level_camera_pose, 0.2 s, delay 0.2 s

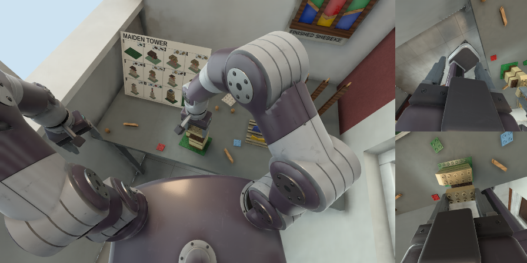R -4 627 342, 0 100 0, 90 1 -44, 62. L -364 556 256, 0 100 0, 79 0 62, 71. Base. Camera 784, 0 88 47, 100 0 0
R499657335500600500590501456062 L409639314500600500579500562071 B500500500

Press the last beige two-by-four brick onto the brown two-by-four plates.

R499660335500600500590500457053
